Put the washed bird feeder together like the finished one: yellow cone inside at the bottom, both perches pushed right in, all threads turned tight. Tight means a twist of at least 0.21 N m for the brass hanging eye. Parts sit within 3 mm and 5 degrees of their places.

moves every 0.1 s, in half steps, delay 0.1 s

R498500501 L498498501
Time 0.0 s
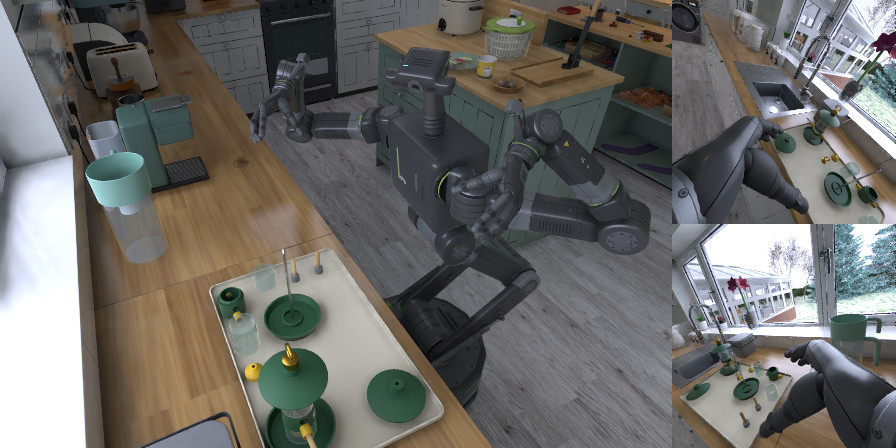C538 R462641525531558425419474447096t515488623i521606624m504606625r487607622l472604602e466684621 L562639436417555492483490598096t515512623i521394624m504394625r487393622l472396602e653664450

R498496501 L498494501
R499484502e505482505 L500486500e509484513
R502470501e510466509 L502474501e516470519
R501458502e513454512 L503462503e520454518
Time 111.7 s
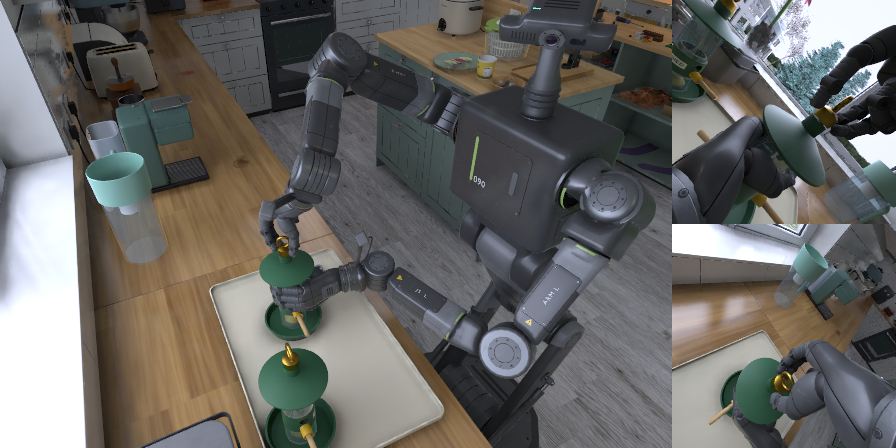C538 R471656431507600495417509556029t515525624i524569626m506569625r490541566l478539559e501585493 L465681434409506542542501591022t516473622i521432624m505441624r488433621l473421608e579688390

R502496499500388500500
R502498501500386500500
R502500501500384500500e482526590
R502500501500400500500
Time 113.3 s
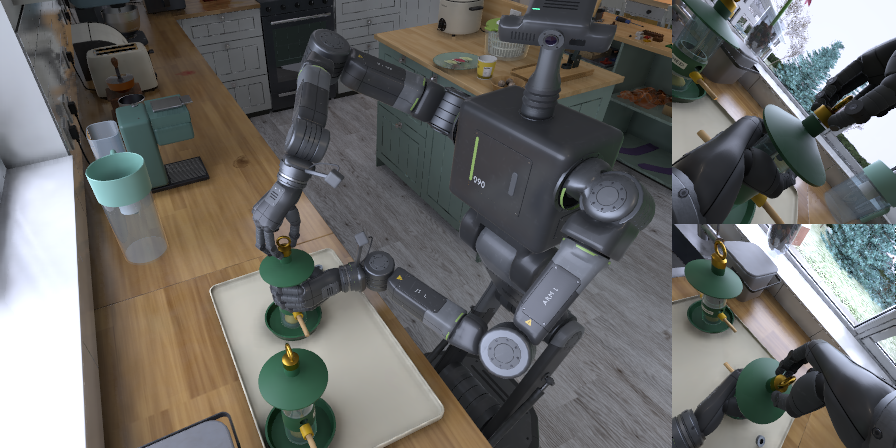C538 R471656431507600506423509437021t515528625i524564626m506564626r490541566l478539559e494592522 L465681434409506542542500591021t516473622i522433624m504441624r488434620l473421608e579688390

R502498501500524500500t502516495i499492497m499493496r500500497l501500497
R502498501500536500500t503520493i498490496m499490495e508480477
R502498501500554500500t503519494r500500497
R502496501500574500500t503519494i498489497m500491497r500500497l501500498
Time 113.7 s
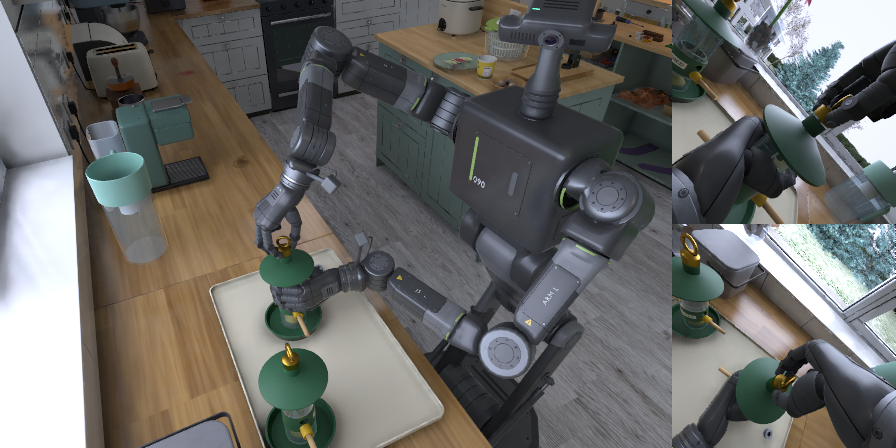C538 R471657432508600504411509456018t515530624i524563625m506564625r490540563l479539557e494590519 L465681434409506542542501591021t516473622i522433624m504441624r488434620l473421608e579688390

R502496501502596501500t502516496i499490498m500492498l500500498
R502496501502614501500t502513496i499492498m500494498r500500497l500500498e520478408
R502498501500620500500r500500497l500500498
R502498501500620500500l500501498
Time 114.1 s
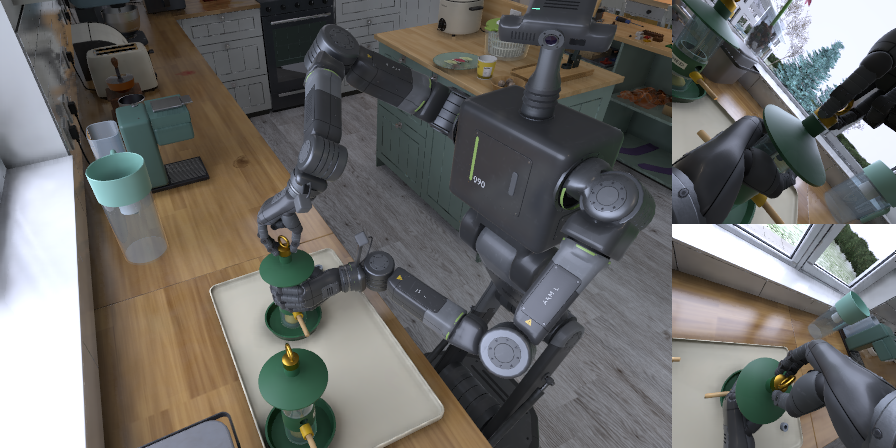C538 R471656431509600498404509526019t514529624i525563626m506563625r491540560l479539555e498585505 L465681434409506542542500591021t516473622i522433624m504441624r488434620l473421608e579688390

R502498501500620500500t503515496m500494498r500501497l500501498
R504498501500622500500t504517495i498492497m500493497l500501498e515526419
R504498501500622500500t504519494i498491497m500492497
R502498501500620500500t504520494i498490497r499501499l500501499
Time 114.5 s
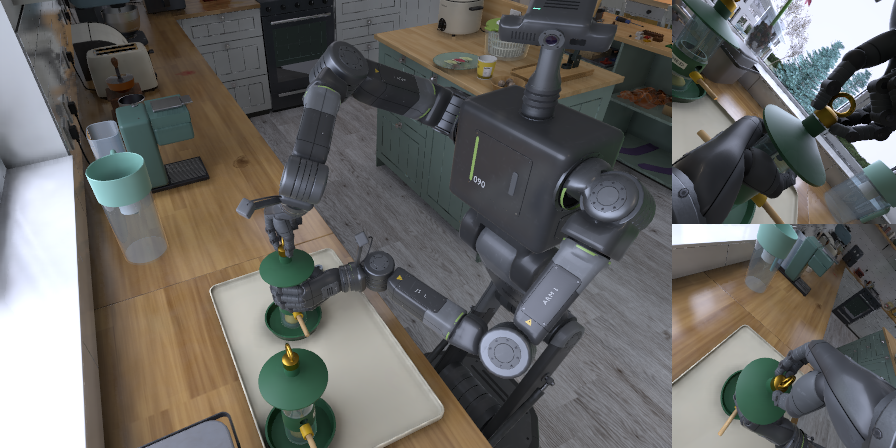C538 R471657431503600492458509590018t514529624i524563625m506563625r491541557l479541552e501588487 L465681434409506542542500591021t516473622i522433624m504441624r488434620l473421608e579688390

R502498501500620500500
R502498501500620500500r499502499
R502498501500622500500e500536475
R502498501498622499500t504516495i498491497m500493497
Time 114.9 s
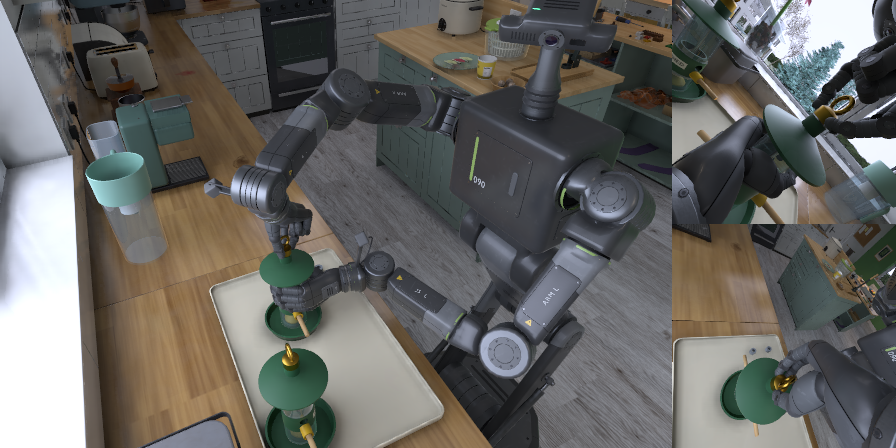C538 R471657431496600493543508590018t514530624i525563626m506563625r490542556l478541551e502598477 L465681434409506542542500591021t516473622i522433624m504441624r488434620l473421608e579688390

R502498501498620501500t503514496m500494498
R501498502500620500500t503513496i498492497
R502498501500622500500t503514496i498491497 Li499514497l501503500
R500498500500622500500t504517495m500493497
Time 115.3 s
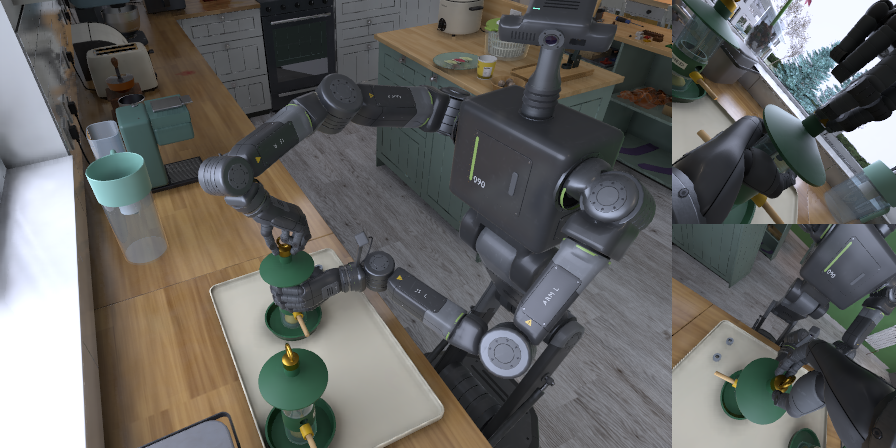C538 R471657431492600498596508525018t514529624i524563625m506563625r490543556l478541551e498602480 L465681434409506542542500591021t516473622i522433624m504441624r488434620l473421608e579688390

R500496500499622502500t504519494i498490497m500492497
R501498502499622502500t504520494i498489497
R501498502498622501500e492466616
R502498501498618501500
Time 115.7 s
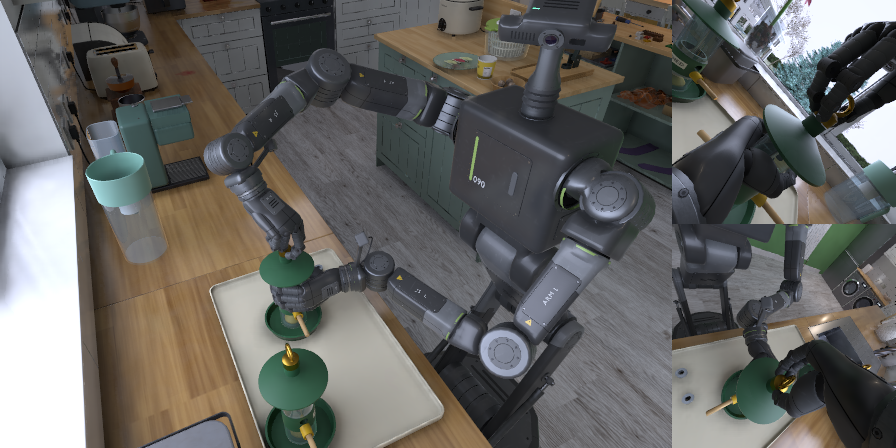C538 R471657431493600506581509442018t514530624i525563625m506563625r490543556l478541551e493596500 L465681434409506542542500591022t516473622i522432624m504441624r488434620l474421608e579688390

R502498501498600501500e508472581
R502498501499576502500e505486559
R502496501499542502500
R502496499499514502500
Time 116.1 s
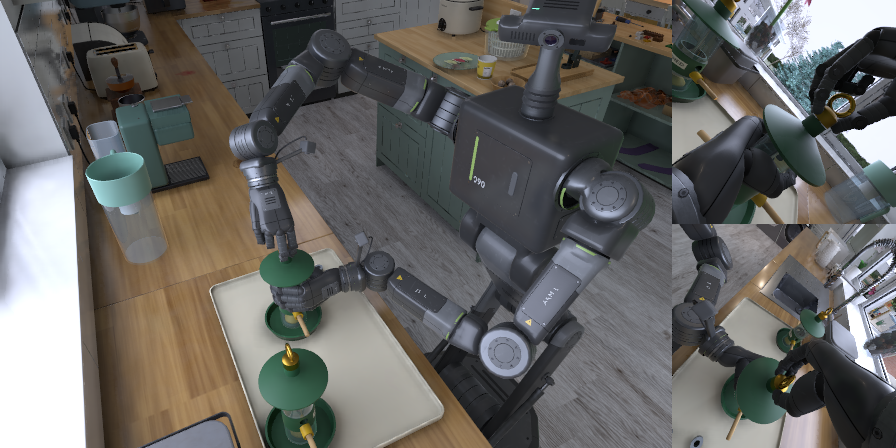C538 R471657431498600508529509405018t514530624i525563626m506564625r490543556l478541551e494591517 L465681434409506542542501591022t516473622i522432624m504441624r488434620l474421608e579688390

hold
Rt504516495i497490496m500492497
Rt504513496i497491497m500494498
hold
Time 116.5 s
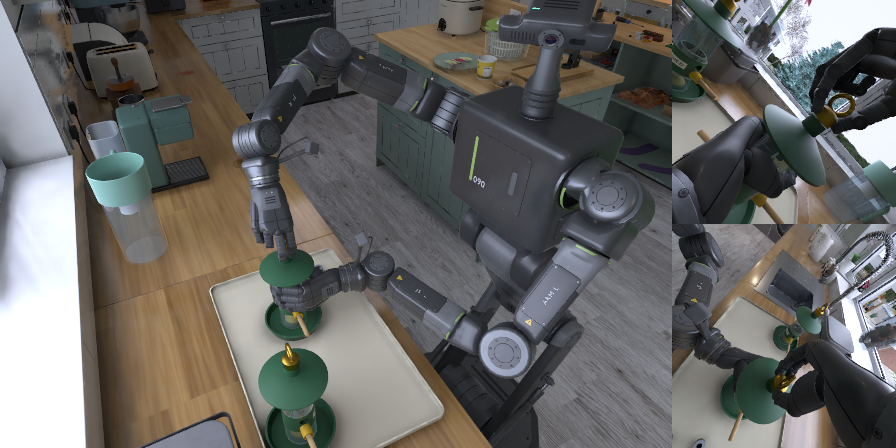C538 R471657431498600508526508404018t515530624i524563626m506563625r490543556l478541551e494590518 L465681434409506542542501591022t516473622i522432624m504441624r488434620l474421608e579688390

hold
R504496501
hold
hold
R504496499500490500500t501507498i499495499m500497499
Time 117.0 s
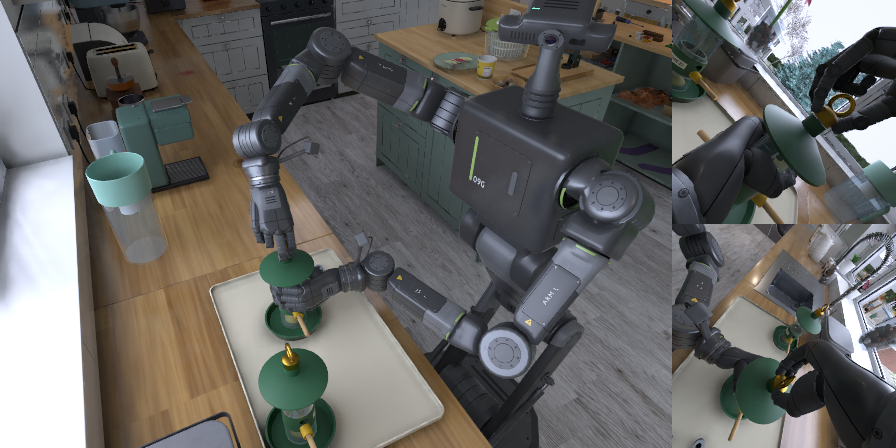C538 R471657431498600508527508404019t516530624i523563626m506564625r490543556l478541551e494590518 L465681434409506542542501591022t516473622i522432624m504441624r488434620l474421608e579688390

R504496499500476500500t500499500i500499500m500499500
R504496501502452501500i500501500m500501500
R504496501502426501500t500499500i500502500m500502500
R502498501500404500500t500499500i500502500m500502500 Ll499503501
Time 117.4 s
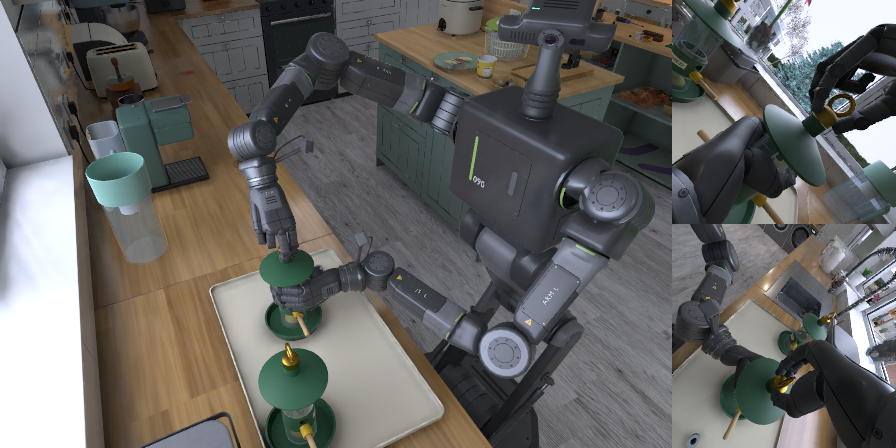C538 R471656431496600508543509410022t516528624i524564626m506564626r490543556l478541551e493593516 L465681434409506542542501591022t516473622i522432624m504441624r488434620l474421608e579688390

R502500499500392500500t500497500i500502500m500503500
R504500499500386500500t500496500i500503500m500504500
R504498501502386501500t500497500
R503498503502384501500t499499500r500498504l500499502
